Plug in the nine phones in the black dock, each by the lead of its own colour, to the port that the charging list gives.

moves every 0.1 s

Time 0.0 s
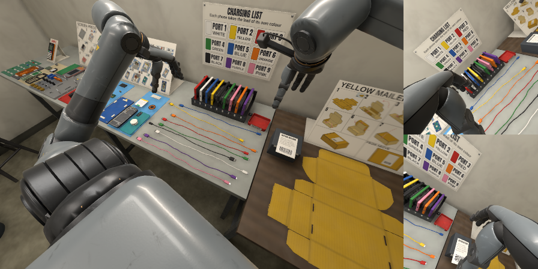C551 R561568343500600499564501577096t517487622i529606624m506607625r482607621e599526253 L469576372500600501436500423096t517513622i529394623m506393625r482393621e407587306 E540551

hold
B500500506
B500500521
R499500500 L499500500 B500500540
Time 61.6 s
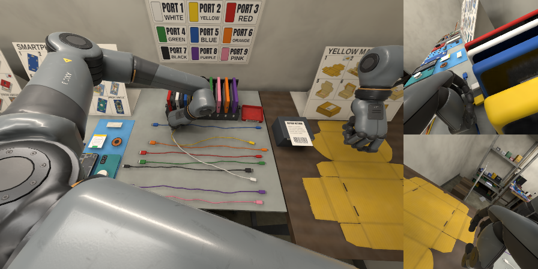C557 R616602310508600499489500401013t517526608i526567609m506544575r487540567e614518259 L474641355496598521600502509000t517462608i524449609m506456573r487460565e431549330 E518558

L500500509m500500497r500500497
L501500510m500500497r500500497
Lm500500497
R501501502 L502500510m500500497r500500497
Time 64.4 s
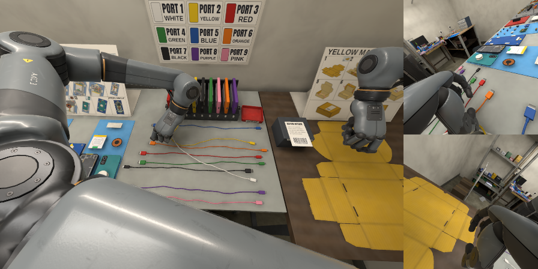C557 R616603309508600499489500401013t517526608i526567609m506544575r487540567e614518259 L462628331480598508548503588010t517472607i526435609m506456575r487460567e415545323 E518558

L483499488499477500500
L482500488500477500500
L483501488500476500500
L483502488500476500500
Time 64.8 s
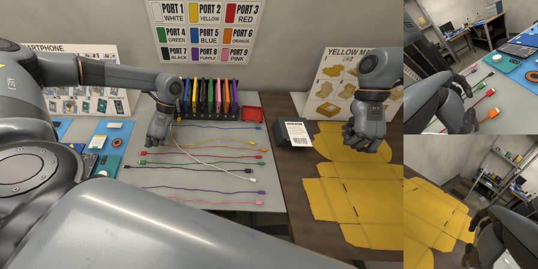C557 R616603309508600499489500401013t517526608i526567609m506544575r487540567e614518259 L454628325478598500514503599010t517472607i526435609m506456575r487460567e404544316 E518558

L483504488500477500500
L484506489500479500500
L485509490499482500500
L487513491499488500500
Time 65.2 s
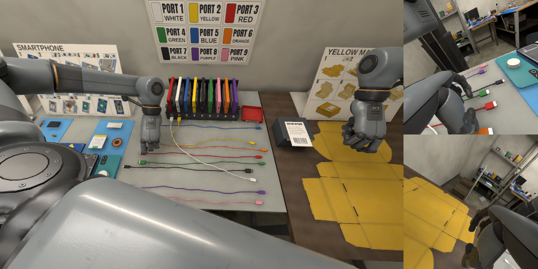C557 R616603310508600499489500401013t517526608i526567609m506544575r487540567e615518259 L447631320479598493482504598010t517472607i526435609m506456575r487460567e396542308 E518558

L490515493500494500500
L494515496
L497513498
L499509499
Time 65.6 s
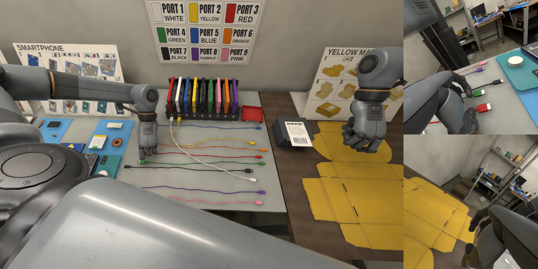C557 R616603309508600499489500401013t517526608i526567609m506544575r487540567e615518259 L444637318480598492477504597010t517472607i526435609m506456575r487460567e395544306 E518558

L500505500
hold
hold
hold
L496501500
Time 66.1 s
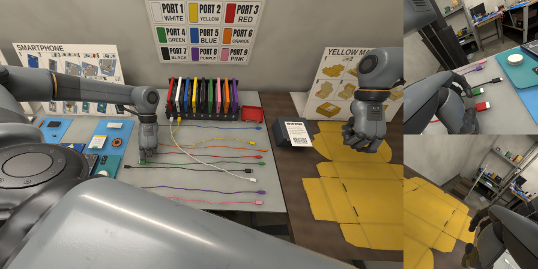C557 R616603309508600499489500401013t517526608i526567609m506544575r487540567e614518259 L444639318480598492477504597010t517472607i526435609m506456575r487460567e395544307 E518558

L493503499
L492509499500501500500
L494514499
L497513500
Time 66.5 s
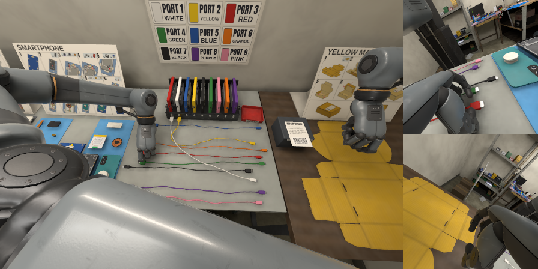C557 R616603310508600499489500401013t517526608i526567609m506544575r487540567e615518259 L442642318480598492478504597010t517472607i526435609m506456575r487460567e395545307 E518558

L499509500
hold
Li500500501
Lt500495500i499504501
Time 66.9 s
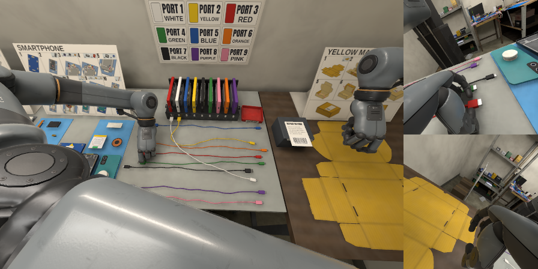C557 R616603310508600499489500401013t517526608i526567609m506544575r487540567e614518259 L441644318480598491478504597010t517472607i526436608m506456575r487460567e395547307 E518558

hold
Li499504500
Li499505500
hold
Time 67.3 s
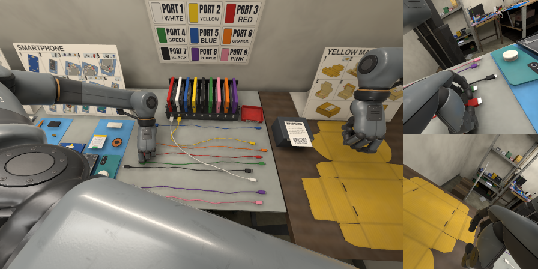C557 R616603310508600499489500401013t517526608i526567609m506544575r487540567e614518259 L441644318480598491478505597004t517467607i525438609m506456575r487460567e395547307 E518558

Lt500498500i499505500
Lt501501500i500502499
Lt501499499i500503498m500500498r500500498
L499504501t501497499i500504498m500500497
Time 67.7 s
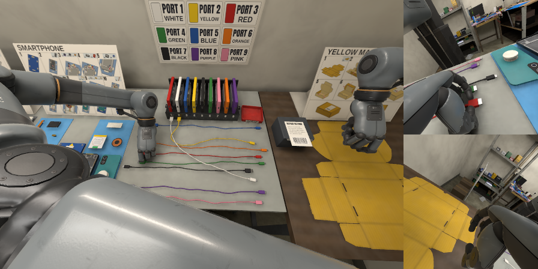C557 R616603310508600499489500401013t517526608i526567609m506544575r487540567e614518259 L441644318480598491478505597003t518468607i525440609m506456574r487460566e395546307 E518558

Lt500496499r500500497
Lm500500498
Lt500496498i500504499m500500498r500499498
Lt501495498i500505499m500500497r500499498
L499502501i500506498
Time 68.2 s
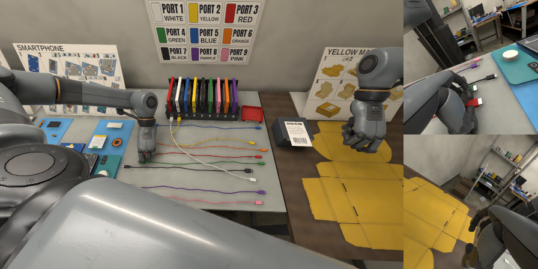C557 R616603310508600499489500401013t517526608i526567609m506544575r487540567e614518259 L441644318480598491478504597002t517467607i525440608m506456570r487459562e395547307 E518558

L499498501t501494498
L501491502501502500500t501493497i500507497
L503482502501506500500t501492496i500508496r500500499
L507477505501512500500t501491496m500500499r500500498
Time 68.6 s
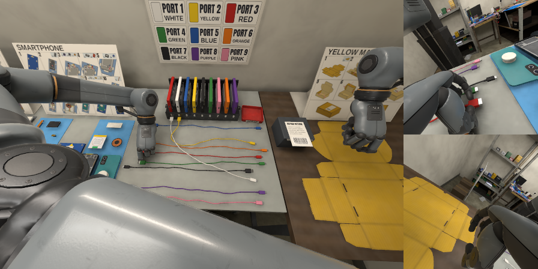C557 R616602309509600499489500401013t517526608i526567609m506544575r487540567e615518258 L442640318480598493482503598002t517467607i525440609m506456569r487459562e395545306 E518558

L512476508500518500500i499509496m500500497r500500497
R500500500 L516478511500522500500t501490495i499510495
L518481513500524500500m500500497r500499498
L520483514500524500500t502489495i499511494m500499498
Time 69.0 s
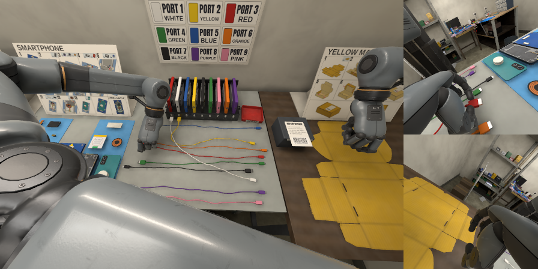C557 R616603309508600499489500401013t517526608i526567609m506544575r487540567e614518259 L448630323479598500513503599002t517467607i525441609m506456566r487459558e400544312 E518558

L521486515500524500500t502488495i499512494r500499499
L522489515500524501500t502489495i499510494r500499499
L524492515500524501500t501491496i499509495m500500499e526501520
L525495515500524500500e528499519
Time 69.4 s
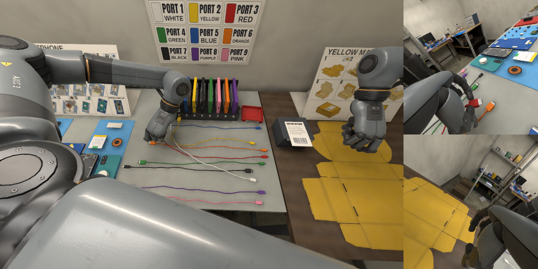C557 R616602310509600499489500401013t517526608i526567609m506544575r487540567e614518259 L458625330480598507547503588002t517467608i525441610m506455564r486457557e410545320 E518558

L525497515500524500500r500500499
L525499513500524500500t502491496
L526502512501525500500e529497514
L525507512501525500500e531494513
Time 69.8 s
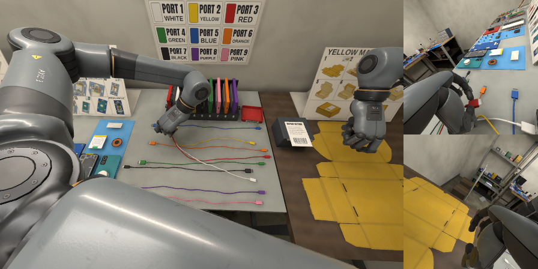C557 R616603309509600499489500401013t517526608i526567609m506544575r487540567e614518259 L467625336483598513573503568002t517467608i525441610m506455564r486457556e423544327 E518558

L524511511501524500500t502490495i499510494e530496511
L521515510500523500500i499509495
L518519509500523499500t502489495i499511494
L514522510500520499500t502487494i499512493
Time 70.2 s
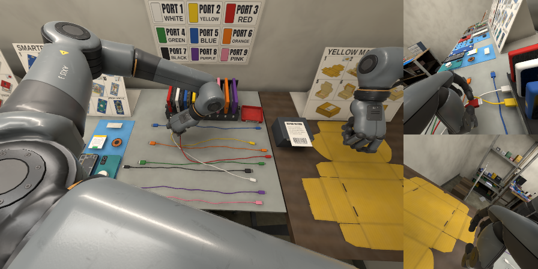C557 R616603309508600499489500401013t517526608i526567609m506544575r487540567e614518259 L479632341490598519594503534002t517467608i525441610m506455564r486457556e434545331 E518558

L511523512501514500500t503485492i499514491
L508520513501508500500t503483491i499516490
L505514514t503482490i498517489
L502509512t503482491
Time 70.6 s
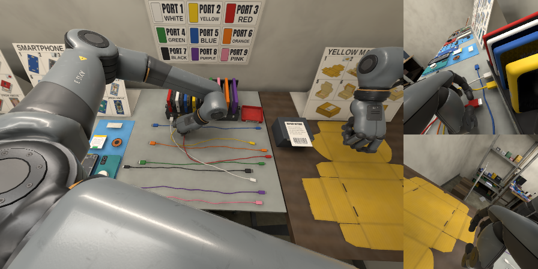C557 R616603309508600499489500401013t517526608i526567609m506544575r487540567e614518259 L482640347493598520598503520002t517467608i525441610m506455564r486457556e440549332 E518558

L500504508t502487493i499513492m500499499
L499501505t502491496i499509495r500499499
hold
hold
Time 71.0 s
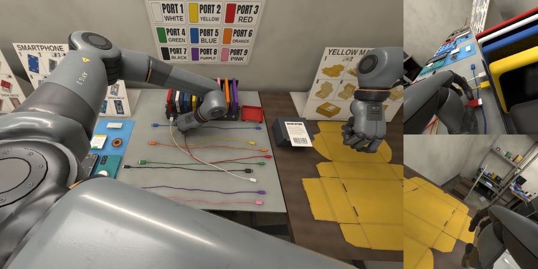C557 R616603309508600499489500401013t517526608i526567609m506544575r487540567e614518259 L483641349493598520598503520003t517467608i525441610m506454563r486456556e441549332 E518558

Lr500500501
hold
L500499502
L501498507499501501500
L502497510
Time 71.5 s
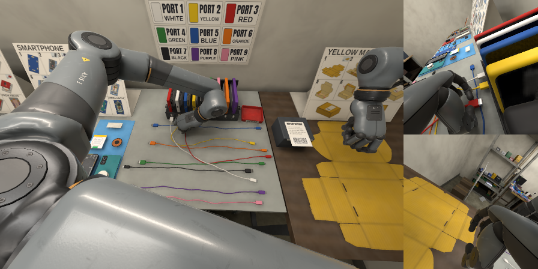C557 R616603310508600499489500401013t517526608i526567609m506544575r487540567e615518259 L483641351493598520598503520003t517467608i525441610m506454563r486456556e441549332 E518558

L501497510499500501500
L501497508499500501500
L501498506
L500499505
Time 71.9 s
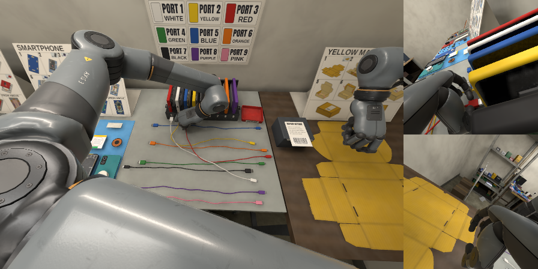C557 R616603309508600499489500401013t517526608i526567609m506544575r487540567e614518259 L483640354491598519598505520003t517467608i525441610m506454563r486456556e442549332 E518558

L500500504
L500500504
L500500503
L500500503
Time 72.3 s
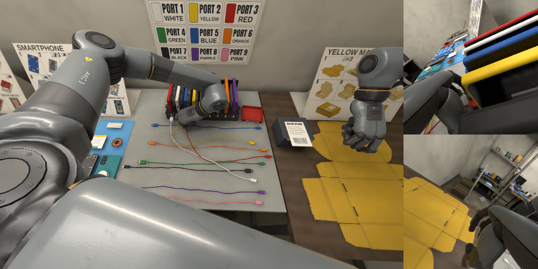C557 R616603309508600499489500401013t517526608i526567609m506544575r487540567e614518259 L483640356491598519598505520003t517467608i525441610m506454563r486456556e443549332 E518558

L500500504
L500500505t502490495i499510494m500501501r500501500
L500500506
L500500506t503488494i499512493
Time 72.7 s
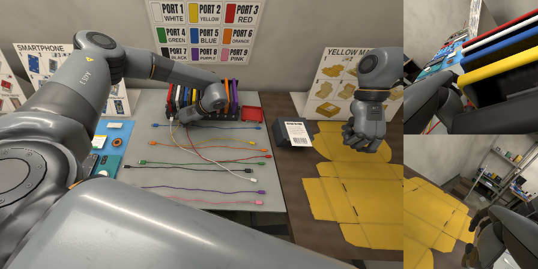C557 R616603310508600499489500401013t517526608i526567609m506544575r487540567e614518259 L483640357491598519598505520002t515466607i525441610m506455563r486457557e443549333 E518558

L500500507t504487494i499513492
L500500507t505485492i499515490
L500500507t506483491i499517489
L500500507t506482490i498518487
